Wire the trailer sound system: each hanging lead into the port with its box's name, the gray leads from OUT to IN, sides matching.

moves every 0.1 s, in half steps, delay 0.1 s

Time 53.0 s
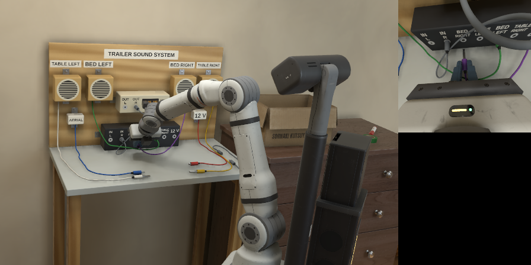C518 R453658694471572564591500541012e534577601

hold
hold
R494498514
R490496528
R489498531499500498500
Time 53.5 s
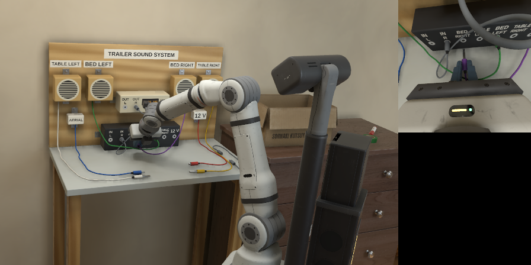C518 R453657694471571564591500541012e534577601

R494498521
R496498514
R495498512
R495500510
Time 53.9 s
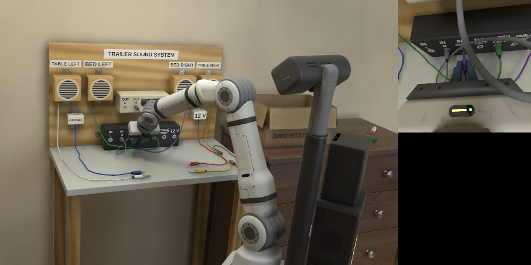C518 R451657699471572564591500541012e531579604

R496500508
hold
R499500503
hold
